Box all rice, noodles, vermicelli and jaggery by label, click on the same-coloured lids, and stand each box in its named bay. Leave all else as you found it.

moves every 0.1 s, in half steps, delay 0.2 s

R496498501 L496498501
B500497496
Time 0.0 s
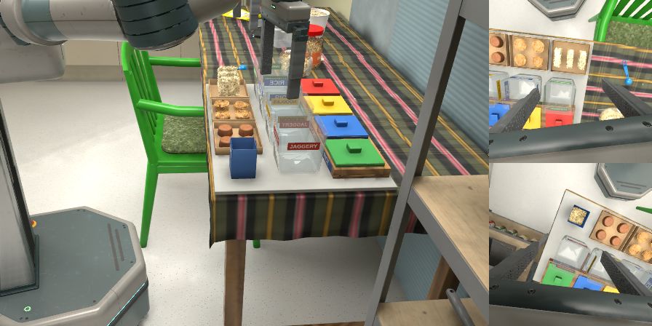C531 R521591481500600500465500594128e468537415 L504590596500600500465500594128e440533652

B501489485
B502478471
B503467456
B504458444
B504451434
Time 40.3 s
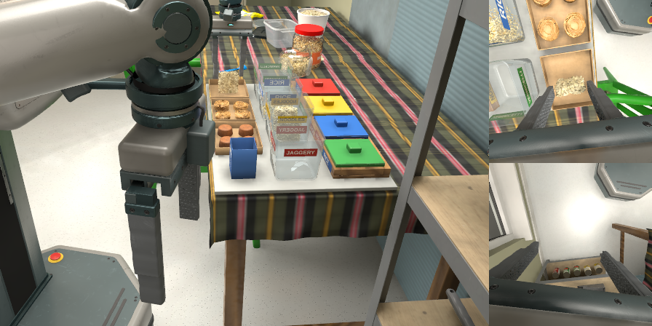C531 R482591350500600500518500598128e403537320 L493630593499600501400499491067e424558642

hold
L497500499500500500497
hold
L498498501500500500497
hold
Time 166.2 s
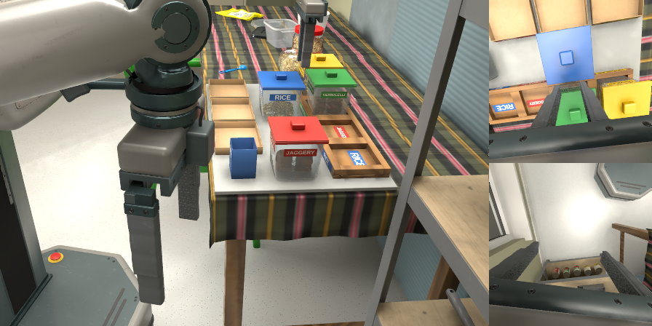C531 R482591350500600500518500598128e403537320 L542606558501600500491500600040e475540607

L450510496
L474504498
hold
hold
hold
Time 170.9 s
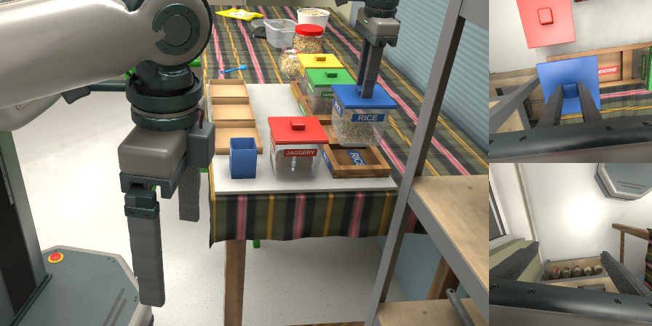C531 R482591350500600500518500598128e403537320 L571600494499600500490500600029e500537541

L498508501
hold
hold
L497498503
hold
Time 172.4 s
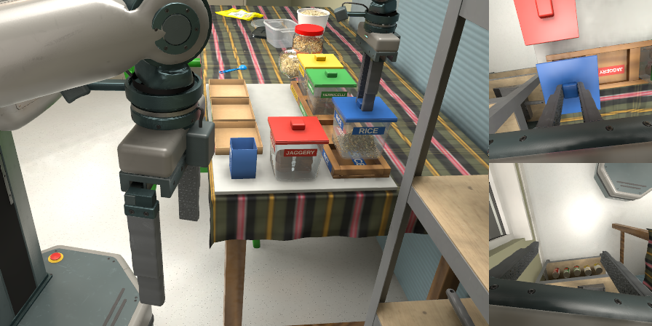C531 R482591350500600500518500598128e403537320 L572607493500600500490500600029e500542540

L496532506
L497534503
L497532503
L496524501
hold
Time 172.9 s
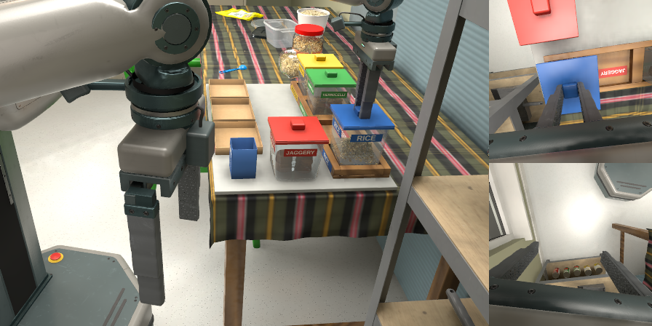C531 R482591350500600500518500598128e403537320 L572613493501600500490500600029e501544542

hold
hold
hold
L496504501500500500511
hold
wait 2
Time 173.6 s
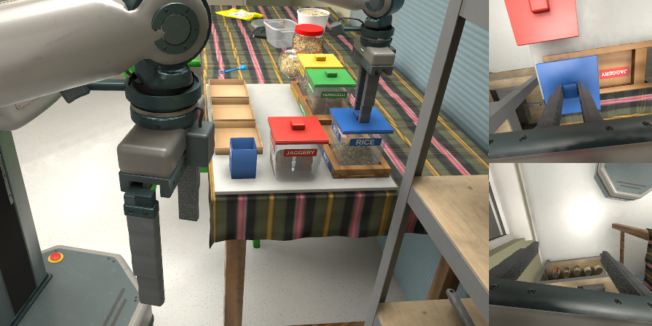C531 R482591350500600500518500598128e403537320 L572615494500600500490500600029e501545542

hold
L498504501
L498498501
L494470500
L486438496
L456418490
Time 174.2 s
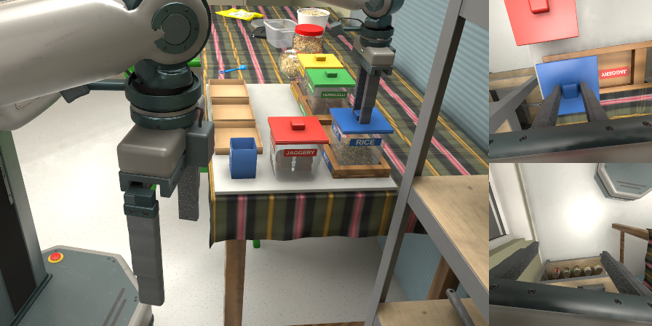C531 R482591350500600500518500598128e403537320 L572615494500600500490500600040e501545542

L419422482
L387452474e485452567
L369484470e485464567
L362512468
L362530468
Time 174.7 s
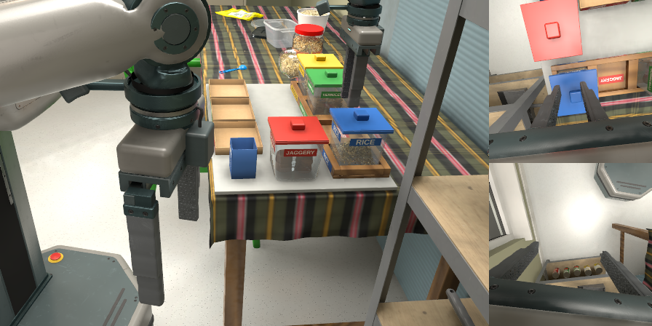C531 R482591350500600500518500598128e403537320 L560603490501600500490500600040e499537549

L375534469
L394532476499502503500
L429520485
L459512493
L482504498
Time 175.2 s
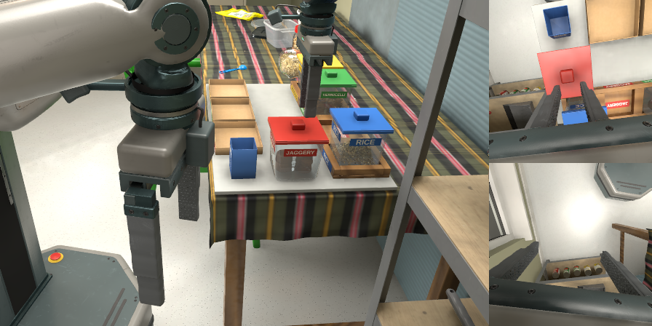C531 R482591350500600500518500598128e403537320 L539607484501600500490500600040e497534559

hold
hold
hold
L500514500501500502500
L500528500
L500542500
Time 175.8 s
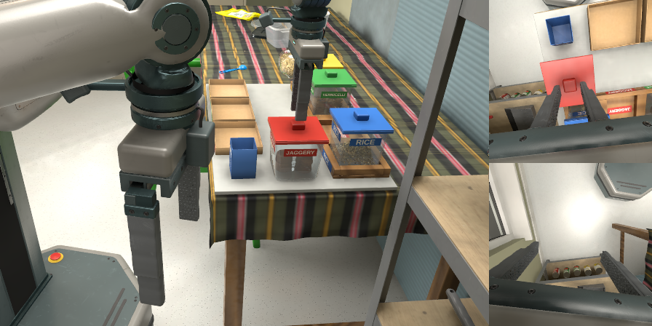C531 R482591350500600500518500598128e403537320 L534609483500600500491500600040e497535560

L500544500
L498532501
L498518501
hold
hold
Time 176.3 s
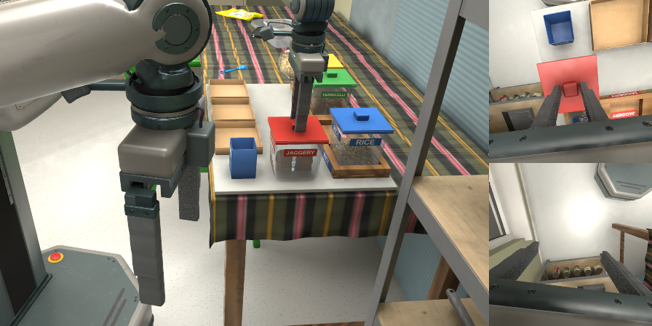C531 R482591350500600500518500598128e403537320 L534616483500600500491500600040e498538559

hold
L499498503
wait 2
L499498503500498500495
hold
L499498503500500500495
hold
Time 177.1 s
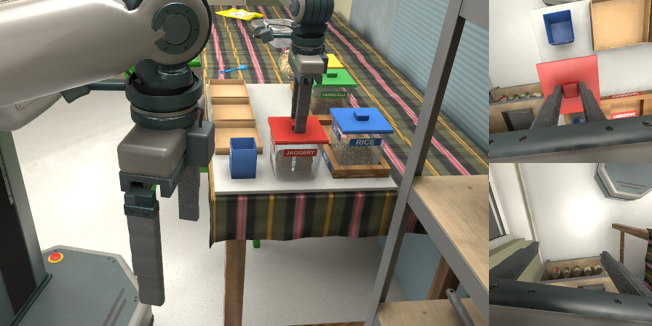C531 R482591350500600500518500598128e403537320 L534617483500600500491500600035e498539559

L499498503500500500495
hold
L498498501500500500495
hold
L495484515
L492460539500500500504e488476532
L488444574e478470565
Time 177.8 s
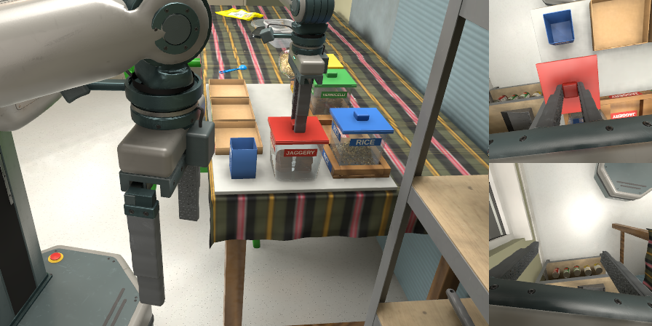C531 R482591350500600500518500598128e403537320 L534617483500600501491499600029e498539559

L481442608e466468597
L479454634e458480616
L480468649e451490625
L500478651
L529488643
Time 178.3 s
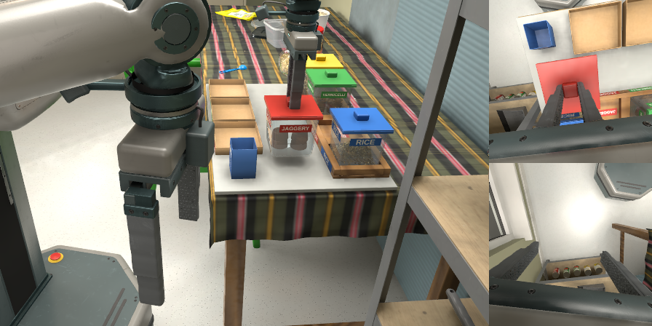C531 R482591350500600500518500598128e403537320 L532608499500600500491500600029e493534572

L569492620
L605496588
L632498558
L647500533e542516420
L643502520e545516404
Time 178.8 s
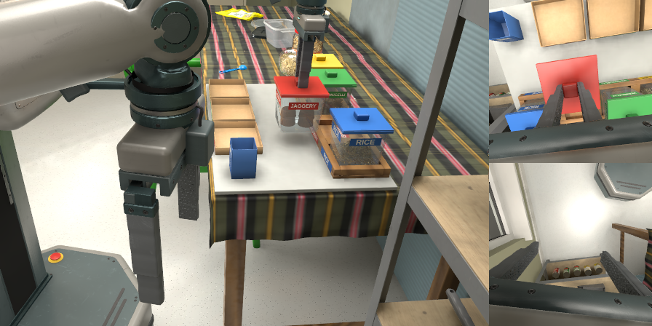C531 R482591350500600500518500598128e403537320 L542607523499600500491500600029e487536588

L628500515
L597500511
L560498507
hold
hold
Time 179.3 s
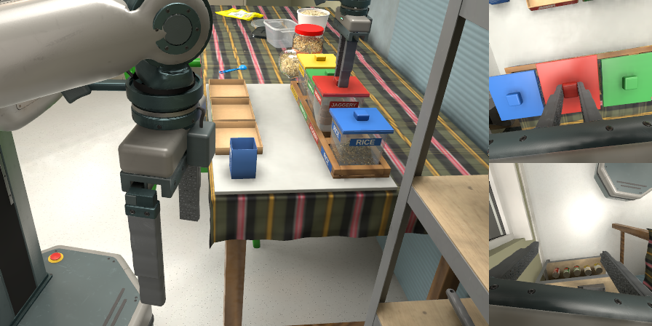C531 R482591350500600500518500598128e403537320 L567607527498600500491500600029e494539573

hold
hold
hold
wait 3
L497496499
hold
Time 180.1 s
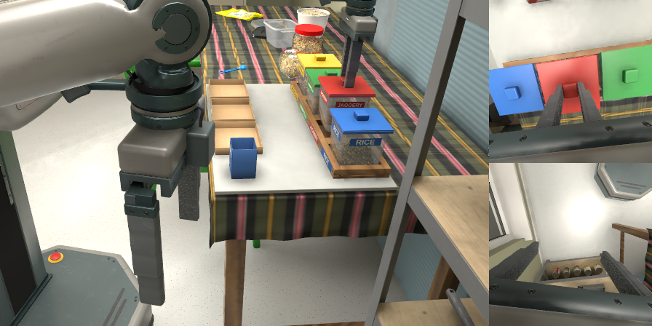C531 R482591350500600500518500598128e403537320 L569607527499600501491499600029e495540570

hold
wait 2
L499508503499498498500
L499520503
L499530503
L499532503497500499500
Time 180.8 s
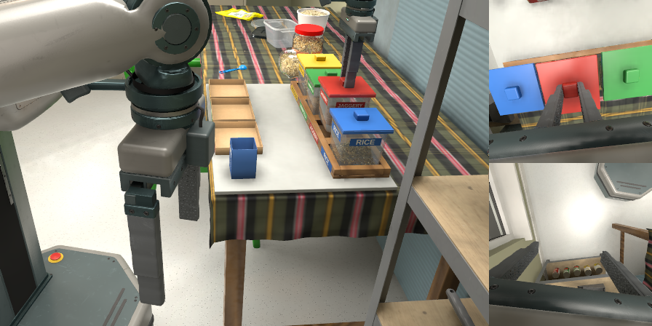C531 R482591350500600500518500598128e403537320 L569608527500600501490499600029e495540570

L497532503
L496530501
L496522501
hold
hold
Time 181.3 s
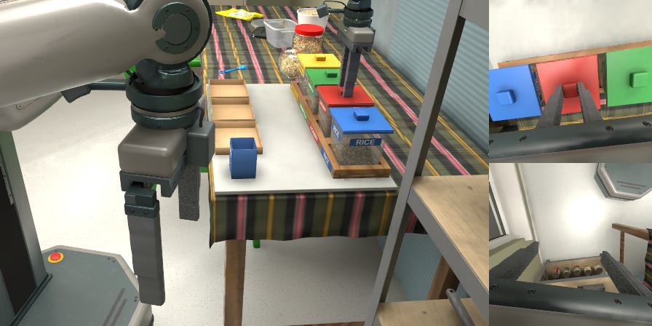C531 R482591350500600500518500598128e403537320 L569614527500600500490500599029e495543572

L496506501500500500500
hold
hold
L497506503500500500540
L497506503500500500540
L498506501500500500536
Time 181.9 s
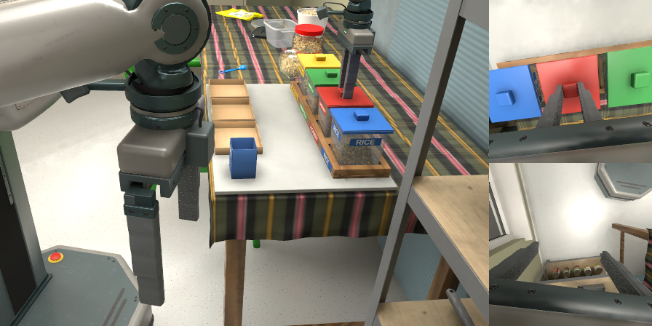C531 R482591350500600500518500598128e403537320 L569615527500600500490500600029e496544571

hold
hold
hold
L498486501
L497452499
L485416499
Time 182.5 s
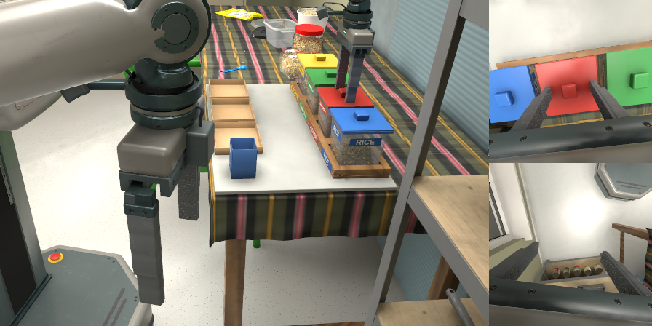C531 R482591350500600500518500598128e403537320 L569615527500600500490500600079e496544571

L463388496499500498500
L431386497
L403398494e462438560
L392418493
L394436493
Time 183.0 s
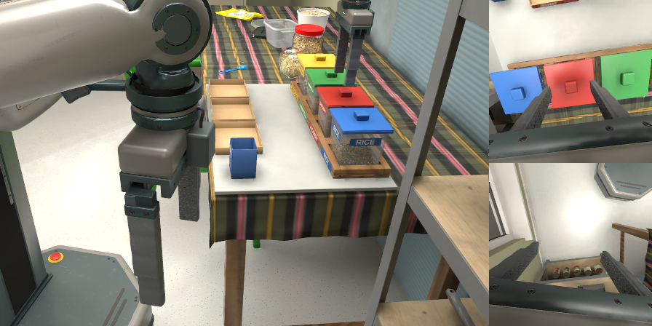C531 R482591350500600500518500598128e403537320 L566604526501600500490500600079e493537574

L418454495
L448472497
L474486498
hold
hold
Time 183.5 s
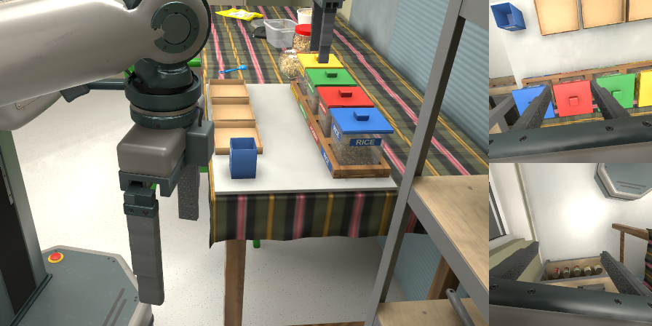C531 R482591350500600500518500598128e403537320 L548589525502600500490500600079e486528585

hold
hold
hold
hold
hold
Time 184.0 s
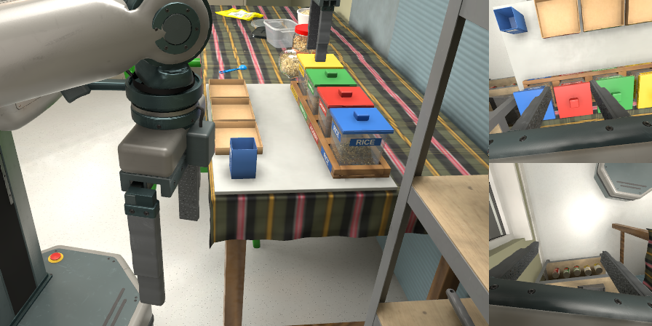C531 R482591350500600500518500598128e403537320 L547588525501600500490500600079e486528585

hold
hold
hold
hold
hold
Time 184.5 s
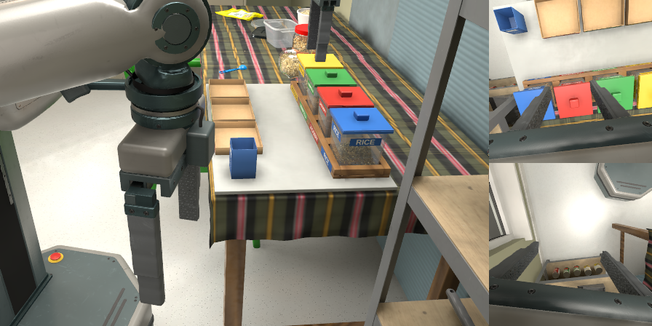C531 R482591350500600500518500598128e403537320 L547588525501600500490500600079e486528585

done
